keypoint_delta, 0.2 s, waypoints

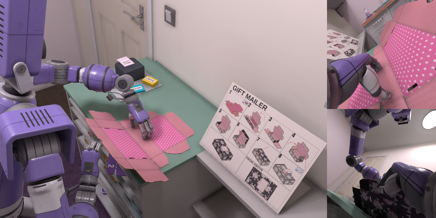R -266 936 905, 9 22 97, 2 -98 21, 0, tips 15 43 123, 21 51 125, 4 49 124, -12 50 121. L -102 1000 1058, 1 100 0, -63 1 77, 73, tips 15 -3 124, 21 -91 125, 4 -91 125, -12 -91 122. Base. Camera 1817, 0 64 77, 100 -1 0

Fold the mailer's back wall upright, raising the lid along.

R524462517499504499500495500t501501499i500497499m500501500r500501500 L498512503495500504502502497t499501500i500500500m499500501r500500500
